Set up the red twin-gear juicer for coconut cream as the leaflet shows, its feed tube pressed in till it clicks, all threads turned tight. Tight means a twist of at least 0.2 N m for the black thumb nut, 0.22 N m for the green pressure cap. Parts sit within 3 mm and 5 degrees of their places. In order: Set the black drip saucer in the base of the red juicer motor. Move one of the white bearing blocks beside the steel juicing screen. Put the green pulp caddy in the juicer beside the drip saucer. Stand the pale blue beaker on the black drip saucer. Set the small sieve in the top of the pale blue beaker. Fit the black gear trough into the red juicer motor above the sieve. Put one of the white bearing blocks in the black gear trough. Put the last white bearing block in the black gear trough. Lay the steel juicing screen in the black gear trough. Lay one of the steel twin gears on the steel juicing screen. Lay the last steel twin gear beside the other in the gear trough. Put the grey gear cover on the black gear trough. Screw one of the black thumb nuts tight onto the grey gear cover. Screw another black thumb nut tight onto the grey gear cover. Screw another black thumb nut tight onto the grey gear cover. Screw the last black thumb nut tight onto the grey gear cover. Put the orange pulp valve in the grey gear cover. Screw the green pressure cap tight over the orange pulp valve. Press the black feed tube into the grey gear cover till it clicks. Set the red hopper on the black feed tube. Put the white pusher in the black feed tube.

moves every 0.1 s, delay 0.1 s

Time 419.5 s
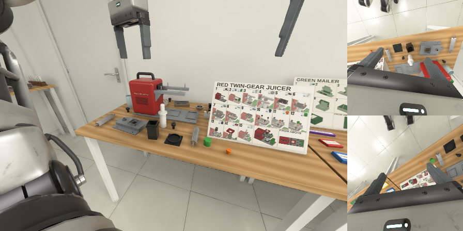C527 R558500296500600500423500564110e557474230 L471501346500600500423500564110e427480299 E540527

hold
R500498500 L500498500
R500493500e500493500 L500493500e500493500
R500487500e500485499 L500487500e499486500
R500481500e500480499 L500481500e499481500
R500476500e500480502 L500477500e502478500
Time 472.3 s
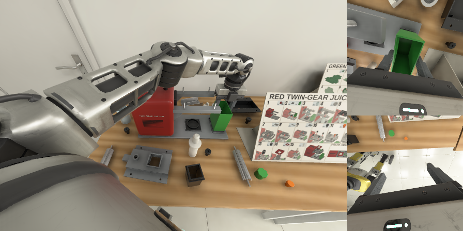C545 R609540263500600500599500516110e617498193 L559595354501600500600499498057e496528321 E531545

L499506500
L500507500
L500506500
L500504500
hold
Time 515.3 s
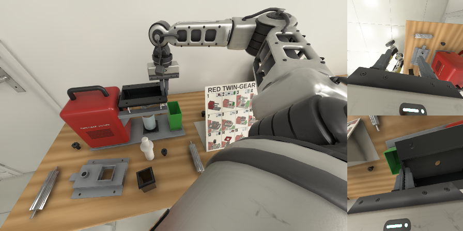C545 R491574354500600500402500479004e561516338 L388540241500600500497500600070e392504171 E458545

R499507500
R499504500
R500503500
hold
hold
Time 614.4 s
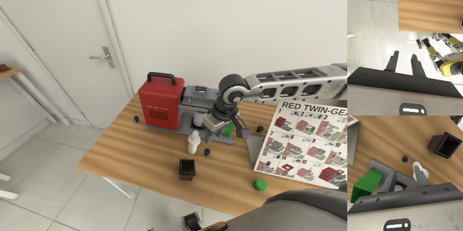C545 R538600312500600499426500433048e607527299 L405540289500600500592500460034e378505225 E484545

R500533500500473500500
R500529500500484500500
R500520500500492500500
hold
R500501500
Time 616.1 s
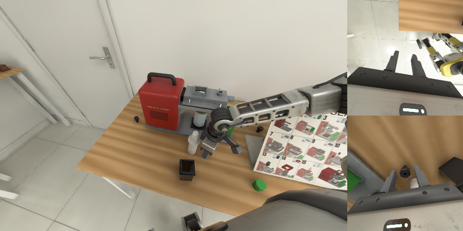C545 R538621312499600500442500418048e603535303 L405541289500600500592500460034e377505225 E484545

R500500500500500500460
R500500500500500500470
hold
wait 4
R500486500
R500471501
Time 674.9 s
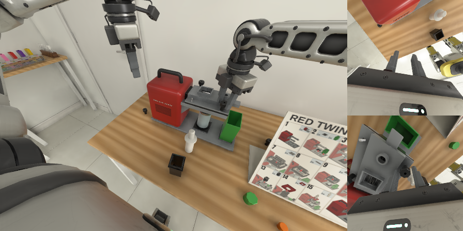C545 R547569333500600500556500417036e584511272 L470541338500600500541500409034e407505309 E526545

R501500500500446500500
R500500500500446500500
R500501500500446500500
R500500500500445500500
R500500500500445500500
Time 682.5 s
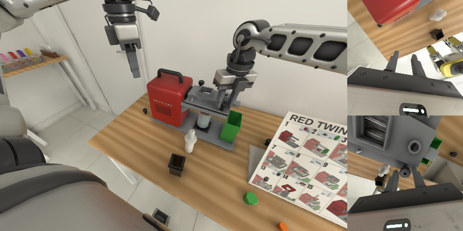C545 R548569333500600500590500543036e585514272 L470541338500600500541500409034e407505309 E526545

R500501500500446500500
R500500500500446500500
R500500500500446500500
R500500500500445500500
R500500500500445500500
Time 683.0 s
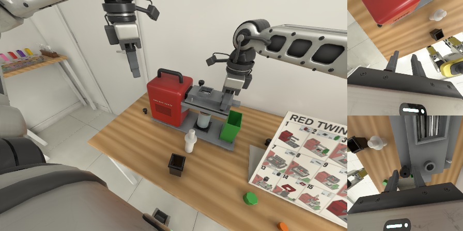C545 R548570333500600500511500599036e586516272 L470541338500600500541500409034e407505309 E526545

R500500500500446500500
R500500500500446500500
R500500500500446500500
R500500500500446500500
R500500500500445500500
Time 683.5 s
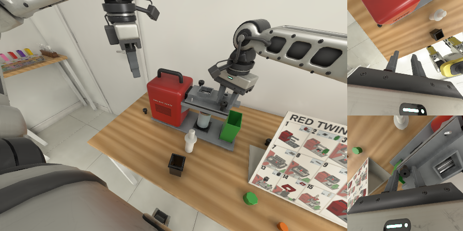C545 R548569333500600500428500570036e586518272 L470541338500600500541500409034e407505309 E526545

R500500500500445500500
R500500500500446500500
R500500500500446500500
R500500500500449499500
R500500500500468499500
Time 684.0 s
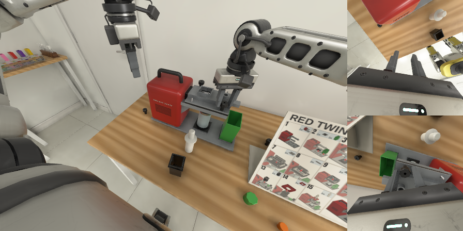C545 R548569333500600500403500478036e586520273 L470541338500600500541500409034e407505309 E526545

hold
hold
R500500500500500500500
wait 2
R500500500500500500465
hold
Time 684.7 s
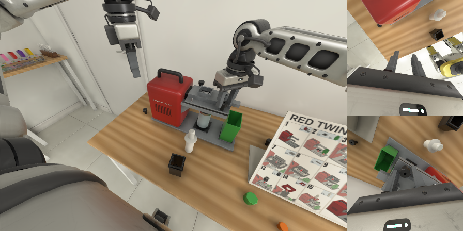C545 R548569333500600500405500468025e586520273 L470541338500600500541500409034e407505309 E526545

hold
hold
R500500500500504500500
R500500500500523500500
R500500500500543500500e499495500
R500500500500552500500
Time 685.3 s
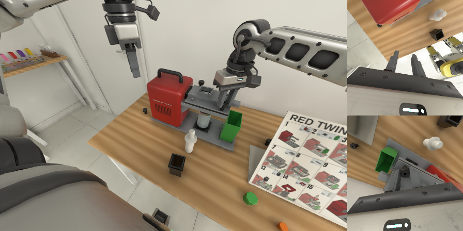C545 R548569333500600500400500500025e586519273 L470541338500600500541500409034e407505309 E526545

R500500500500554500500
R500500500500555500500
R500500500500555500500
R500500500500555500500
R500500500500555500500
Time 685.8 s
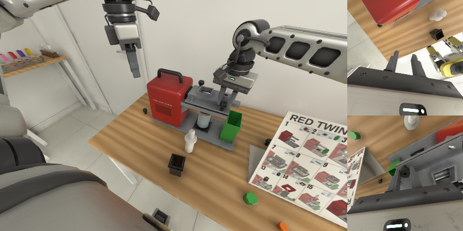C545 R548570333500600500438500579025e586518273 L470541338500600500541500409034e407505309 E526545

R500500500500555500500
R500500500500555500500
R500500500500555500500
R500500500500555500500
R500500500500554500500e499493499
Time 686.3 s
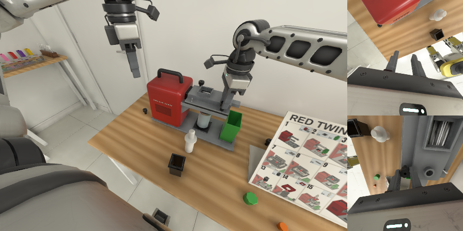C545 R548570333500600499534501594025e586517272 L470541338500600500541500409034e407505309 E526545

R500500500500554500500
R500500500500555500500
R500500500500556500500
R500500500500555499500
R500500500500555499500
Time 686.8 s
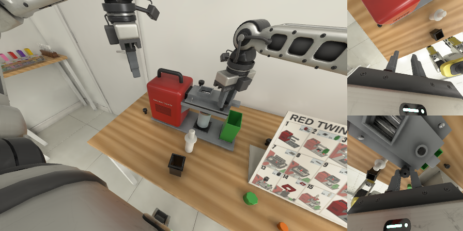C545 R548569333500600500599500511025e585513272 L470541338500600500541500409034e407505309 E526545

R500500500500555500500
R500500500500555500500
R500500500500555500500
R500500500500555500500
R500500500500555500500
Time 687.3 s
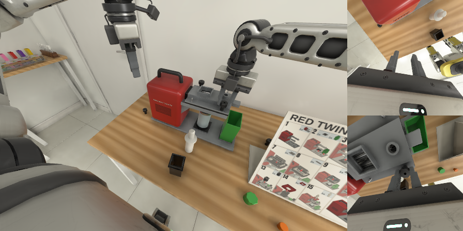C545 R548569333499600500570500428025e585511271 L470541338500600500541500409034e407505309 E526545

R500500500500555500500
R500500500500556500500
R500500500500556500500e496491500
R500500500500555500500
R500500500500551500510
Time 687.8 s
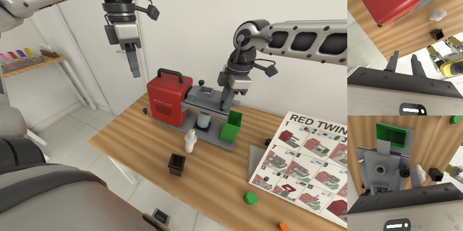C545 R548570333500600500466500406025e583508271 L470541338500600500541500409034e407505309 E526545

R500500500500533500500
R500500500500513500500
hold
R500500500500496500500
R500500500500477500500
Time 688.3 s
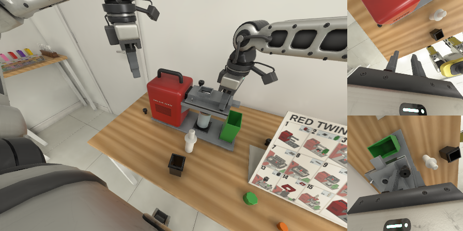C545 R548570333500600500441500419035e583507271 L470541338500600500541500409034e407505309 E526545

R500500500500457500500
R500500500500448500500
R500500500500446500500
R500500500500445500500
R501500500500445500500
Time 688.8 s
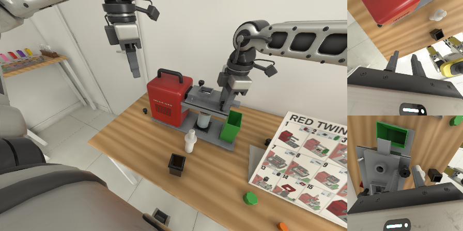C545 R547570333500600500529500404035e584510271 L470541338500600500541500409034e407505309 E526545

R500501500500445500500
R500500500500446500500
R500500500500446500500
R500500500500445500500
R500500500500445500500
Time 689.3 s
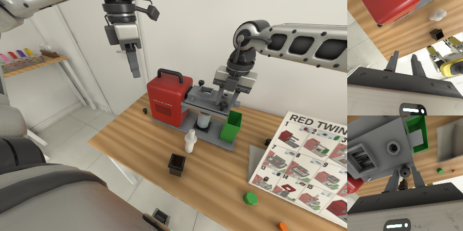C545 R548570333500600500594500465035e585513272 L470541338500600500541500409034e407505309 E526545

R500500500500445500500
R500500500500446500500
R500500500500446500500
R500500500500445500500
R500501500500445500500e500501500
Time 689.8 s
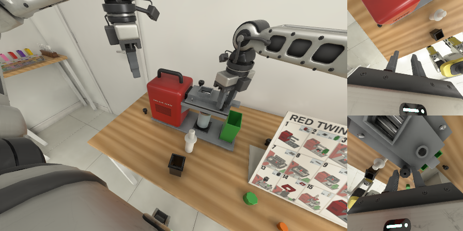C545 R548570333500600500572500569035e585516272 L470541338500600500541500409034e407505309 E526545

R500501500500445500500
R500500500500445500500
R500500500500446500500
R500500500500446500500
R500500500500445500500
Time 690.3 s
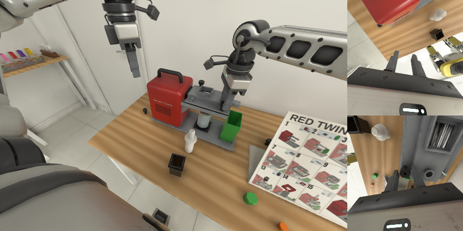C545 R548570333500600500489500599035e586517272 L470541338500600500541500409034e407505309 E526545

R500500500500445500500
R500500500500446500500
R500500500500449500500
R500500500500468500500
R500500500500488500500
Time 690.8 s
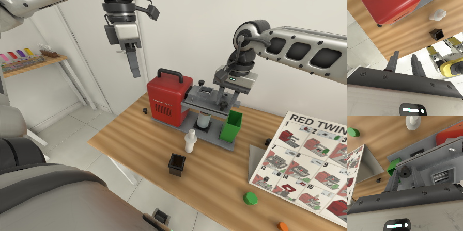C545 R548570333500600501411500546035e586519272 L470541338500600500541500409034e407505309 E526545

hold
hold
R500500501500501500466
hold
R500500500
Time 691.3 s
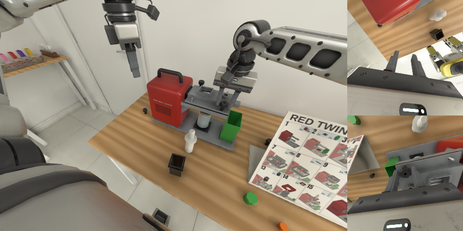C545 R548570333500600500411500545025e586519272 L470541338500600500541500409034e407505309 E526545

hold
R500500500500504500500
R500500500500522500500
R500500500500543500500
R500500500500553500500
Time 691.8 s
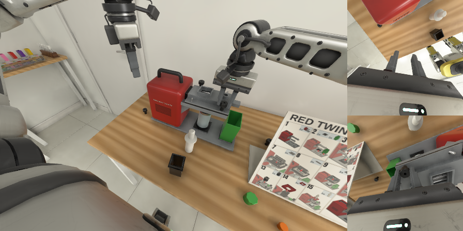C545 R548570333500600500429500570025e586518272 L470541338500600500541500409034e407505309 E526545

R500500500500554500500
R500500500500555500500e499493499
R500500500500555500500
R500500500500555500500
R500500500500555500500
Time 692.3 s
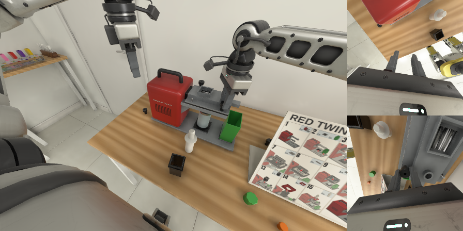C545 R548570333500600500521500598025e586516272 L470541338500600500541500409034e407505309 E526545

R500500500500555500500
R500500500500555500500
R500500500500556500500
R500500500500556500500
R500500500500555500500
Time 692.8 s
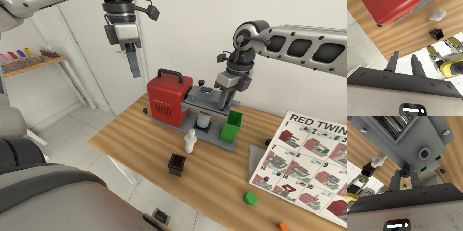C545 R548570333500600500594500535025e585515272 L470541338500600500541500409034e407505309 E526545

R500500500500555500500
R500500500500556500500
R500500500500556500500
R500500500500557500500
R500500500500556500500e498492499
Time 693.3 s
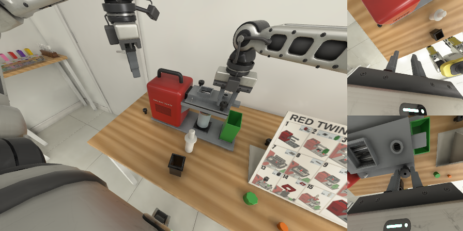C545 R548570333500600500573500432026e585512272 L470541338500600500541500409034e407505309 E526545

R500500500500556500500
R500500500500551500500
R500500500500533500500
R500500500500514500500
hold
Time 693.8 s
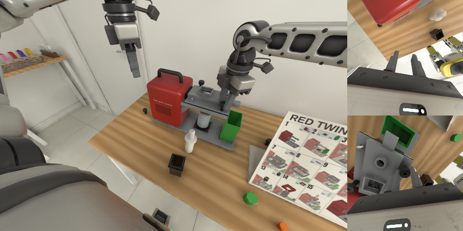C545 R547570333500600500523500403026e584510271 L470541338500600500541500409034e407505309 E526545

hold
R501500500500500500512 L499492503500492500514
R501498500 L497486508500483500500
R501488499500501500500 L495488517500477500500
R503476497 L492497527500472500500
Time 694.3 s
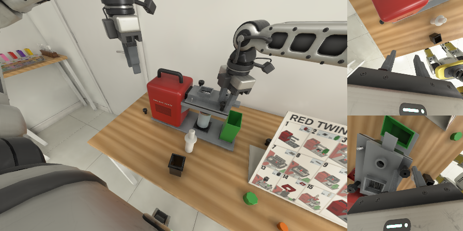C545 R548567333500600500522500402038e584509271 L468537343500600500564500423048e408504309 E526545

R513466487500501500500 L488511536500468500500
R524462474500502500500 L486523541500465500500
R533463465500504500500 L487528542501464500500e506503506
R538466460500504500500 L487530542501464500500e508504508
R540470457499505500500 L488532539501464500500e509507509
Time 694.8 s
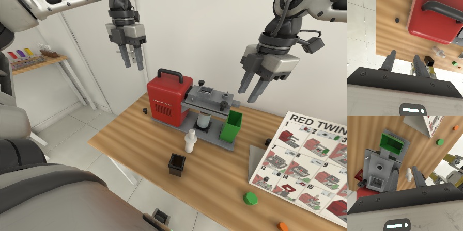C545 R563548317500600501516501401038e598499257 L461550365500600499598500478048e412506313 E526545

R541473456499505500500 L489537535500464500500
R543477455499505500500 L490541530501465500500
R544480453499505500500 L492545524501465501500
R544485452499506500500 L494548520501464500500
R545490452499506500500 L495550517501464500500
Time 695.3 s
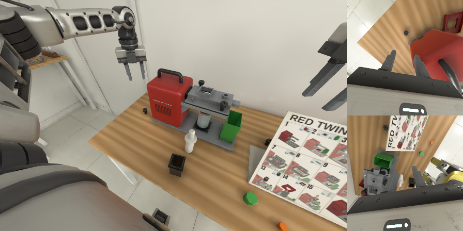C545 R587537292500600501506501400038e615497231 L457573379500600500590500544048e417513318 E526545

R545497453499505500500e520513447 L496554513501464500500
R544503454499504500500e516516449 L498557508500464500500
R535510462499503500500 L499559504500465500500
R525514474499502500500 L500559502501468500500
R513511487 L500551501501477500500
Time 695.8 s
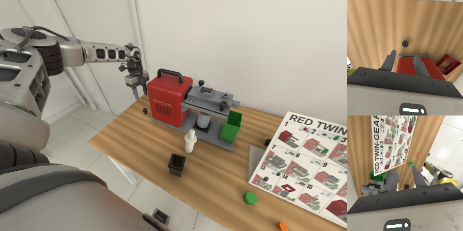C545 R604540274499600501500501400038e623506207 L456601382500600499551501586048e422524323 E526545

L499538500500487500500e509512504
L500520500e505507502
R501500500500501500500 L500506500501499500500e500502500
hold
hold
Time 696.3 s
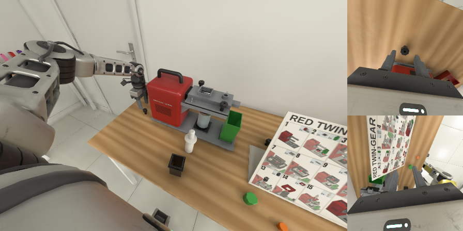C545 R606541273500600500499500400038e624507206 L456611382500600500541500591048e424527324 E526545

L500500500
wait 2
L500508500500499499500
L500516500500497499500
L500522499
L501522500
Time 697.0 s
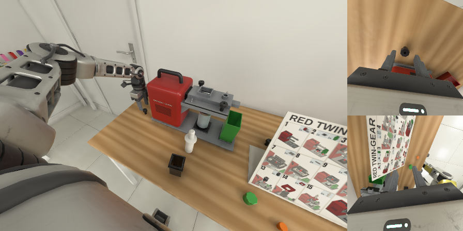C545 R606541273500600500499500400038e624507206 L456617381500600500538500592048e425530324 E526545

L501516500
L500507500500500500500
L500502500
hold
hold
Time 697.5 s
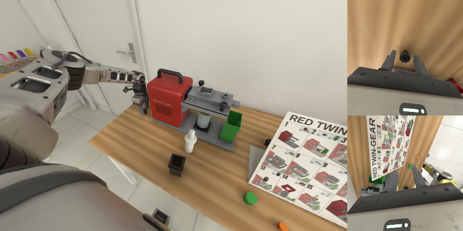C545 R606541273500600500499500400038e624507206 L456622382500600500538500592048e426533325 E526545

L500500500500500500460
L500500500500500500460
L500500500500500500460
hold
L500500500500500500460
L500500500500500500490
L500499500500500500490
L500499500500500500490
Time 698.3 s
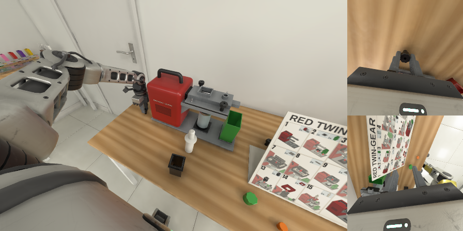C545 R606541273500600500499500400038e624507206 L456622381500600500538500592024e426533325 E526545

hold
hold
L500486500
L500469500
L500452500
L501442499
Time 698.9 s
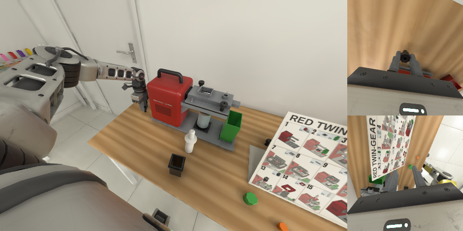C545 R606541273500600500499500400038e624507206 L456613381500600500538500592024e423527323 E526545

L501437499
L502436498e494473494
L505436497e498472494
L508436496
L511437495499499500500
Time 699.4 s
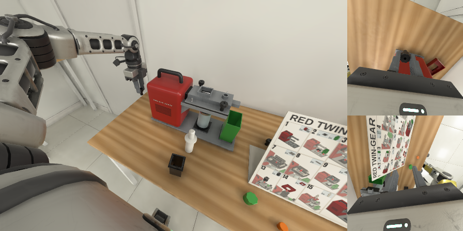C545 R606541273500600500499500400038e624507206 L458578381501600500538500592024e419513320 E526545

L514438493
L519443490500498501500
L525450486500498501500
L536465480500497500500
L547480475500496500500e519483500
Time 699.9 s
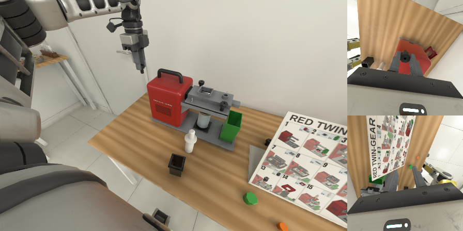C545 R606541273500600500499500400038e624507206 L470547374500600500534500594024e425502318 E526545

L554492472500495500500e522485501
L556497470499495499500e525488503
L557500469499495499500
L557502470500495500500
L555506470500495500500
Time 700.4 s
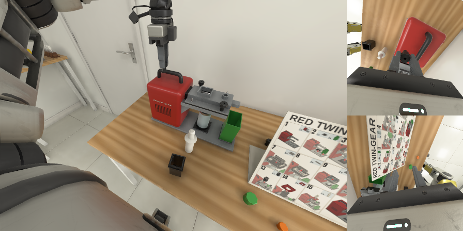C545 R606541273500600500499500400038e624507206 L501545358500600500525500597024e440495320 E526545

R500500500 L552512472500495499500
L541525478
L529536485500498500500
L515539492
L506534497
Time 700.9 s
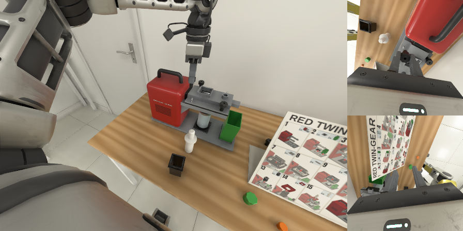C545 R605541273500600500499500400038e623507206 L520559347499600500520500598024e453498322 E526545

L501520500500500499500
hold
L499500500
hold
hold
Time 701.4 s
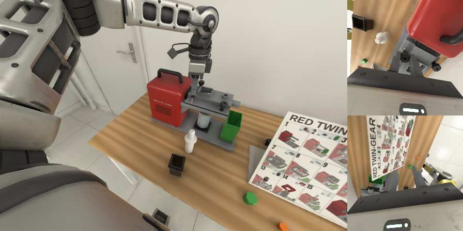C545 R605541273500600500499500400038e623507206 L520564347500600500520500598024e453500323 E526545

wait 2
L499500500
L498501500500500499500
L499503501
L500504500
L500506500
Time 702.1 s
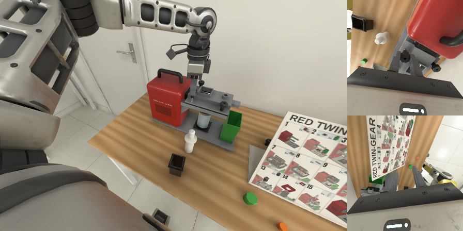C545 R605541273500600500499500400038e623507206 L520565347501600500520500598024e452500323 E526545

L500507500
L500507500
L500507500
L500506500
L500505500
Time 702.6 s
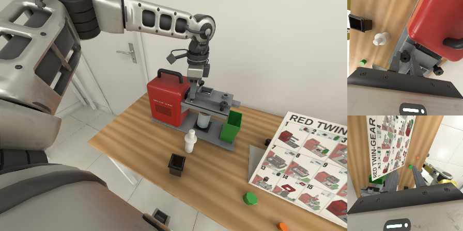C545 R605541273500600500499500400038e623507206 L520569347501600500520500598024e452502324 E526545

hold
hold
hold
L500500501500522500500e500500500
L500500501500544500500
L500500501500552500500
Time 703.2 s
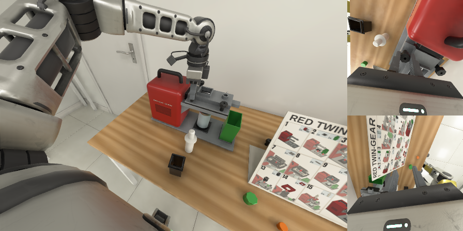C545 R605541273500600500499500400038e623507206 L520570347501600500541500591024e452503325 E526545

L500500501500552500500
L500500501500553500500
L500500501500553500500
R500500500 L500500501500553500500
L500500501500553500500
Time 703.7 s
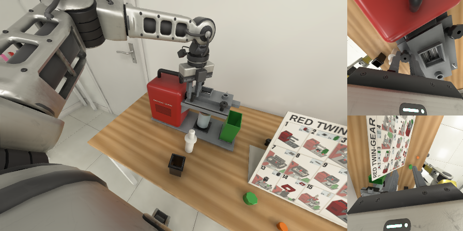C545 R605541273500600500499500400038e624507206 L520570347500600499599500517024e451507326 E526545

L500500501500553500500e500504501
L500500501500553500500
L500500501500553500500
L500500501500553500500
L500500501500552500500
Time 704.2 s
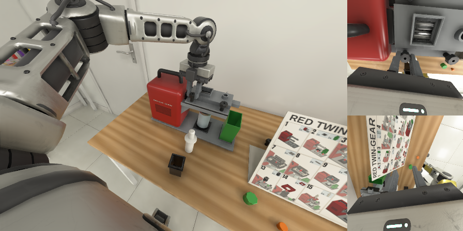C545 R605541273500600500499500400038e623507206 L520570347499600499561500421024e451510327 E526545

L500500501500552500500
L500500501500553500500e500501500
L500500501500553500500
L500500500500553500500
L500500500500553500500
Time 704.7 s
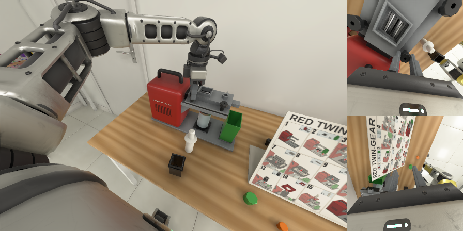C545 R605541273500600500499500400038e623507206 L520569347499600500468500405024e451512328 E526545

L500500500500553500500
L500500500500553500500
L500500500500553500500
L500500500500553500500e498501500
L500500500500553500500
